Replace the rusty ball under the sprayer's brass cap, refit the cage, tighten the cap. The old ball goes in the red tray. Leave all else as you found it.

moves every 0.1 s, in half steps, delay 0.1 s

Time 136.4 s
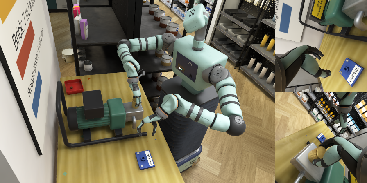C539 R511695465496600504532505405037t513515605i521564605m505565605e489655556 L525695408496593462599508508049t512492604i520430605m505430605e619662399

R500498503499606499500
R500498503500606500500
R502498504500606500500
R502496504501604501500
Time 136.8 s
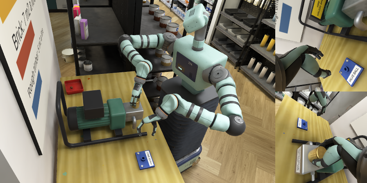C539 R512695465501600505446505416037t513515605i521564605m505564605e490645552 L525695408496593462599508508049t512492604i520430605m505430605e619662399

R502496504501604501500
R500496506500594503500
R500496506500572503500
R499496504501544501500t500510498i499494499m500495499
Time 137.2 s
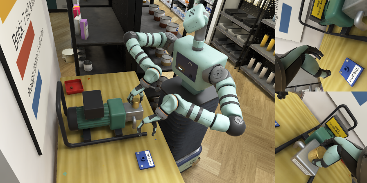C539 R511695465503600503404504473037t514515605i521564605m505564605e499632537 L525695408496593462599508508049t512492604i520430605m505430605e619662399

R500496506500518500500t499500500i499500500m500501500
R500496506500504500500t500499500i500501500
Rt500499500i500502500m500502500
R500498503500488500500t500499500i500502500m500502500
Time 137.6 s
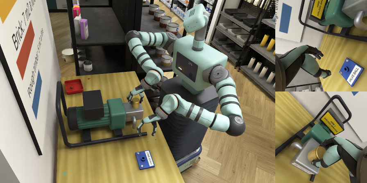C539 R511695465504600502401504487041t514513605i521566605m505565605e503629532 L525695408496593462599508508049t512492604i520430605m505430605e619662399

R500498503500468500500t499498500i500503500m500503500
R502496504500440500500t499495500i500504500m500504500
R502498504500414500500t499496500
R500498503500400500500i499502500
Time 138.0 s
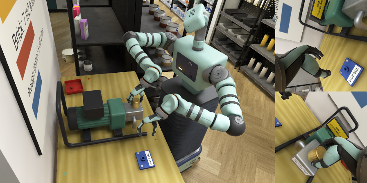C539 R512695465503600504411504455047t514510605i521569605m505569605e498633538 L525695408496593462599508508049t512492604i520430605m505430605e619662400

R500498503500396500500m501501500
R503498503499396499500
R501496501499396499500
R500496503499396499500
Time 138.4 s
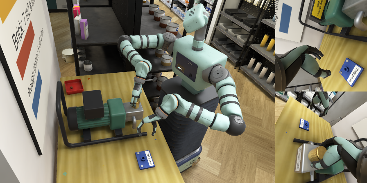C539 R512695465500600505460505408050t513508605i520570605m505570605e490646552 L525695408496593462599508508049t512492604i520430605m505430605e619662399

R500498503499396499500e498550514
R499498501499396499500
R501498501499396499500
R503498503500394500500
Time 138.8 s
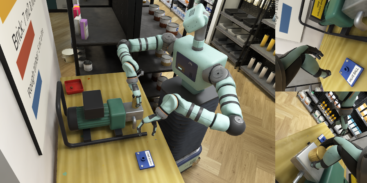C539 R511695465496600503546504411050t513508605i520571605m506570605e489656556 L525695409496593462599508508049t512492604i520430605m505430605e619662400

R501496501500394500500
R503496500500406500500t500505500i500495500m500495500
R504496501499428501500
R502496504499456501500i500495500m500495500
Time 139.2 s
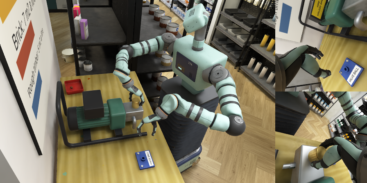C539 R511695465496600500591503459048t513509605i520569605m506569605e494659544 L525695408496593462599508508049t512492604i520430605m505430605e619662399

R502496504500482500500t499504500i500495500m500495500
Rt499504500i500495500m500499500
Rt500503500i500499500m500499500
Rt501510498i500496499m500495498
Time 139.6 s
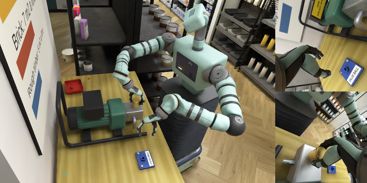C539 R512695465496600499598503479040t513513605i520564606m506565606e496658539 L525695408496593462599508508049t512492604i520430605m505430605e619662399

R500498503500512500500t502518496i499492498m499491497
R500498503500532500500t501514497i499493499m500493498
R502496504499560501500t501514498i499492499m500492499
R502498504499586501500
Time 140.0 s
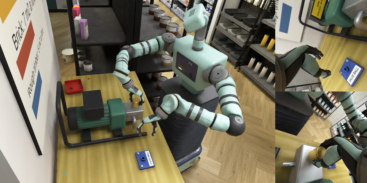C539 R511695465496600500592504462038t513514604i520564605m505564605e495659542 L525695408496593462599508508049t512492604i520430605m505430605e619662399

R500498503500600500500t501516497i499491499m500491498
R499498504500604500500t502519496i499490498m500490497
R499498504499604499500t502520495i499489498m500489497
R500498503499604499500
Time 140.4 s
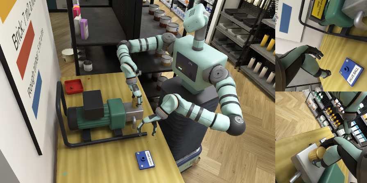C539 R511695465496600503541505409037t513515604i520564605m506565605e490656554 L525695408496593462599508508049t512492604i520430605m505430605e619662400

R500498503500604500500e500458494
R499498504500606500500
R500496503499606501500
R500496503499606501500
